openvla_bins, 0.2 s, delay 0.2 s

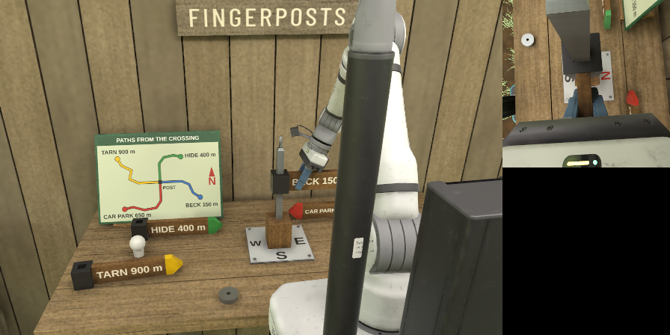R 144 50 1230, -42 85 31, -11 -39 91, 18. Base. Camera 752, 0 -92 -40

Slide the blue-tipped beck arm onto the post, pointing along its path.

128 149 137 128 128 128 0 128 128 128
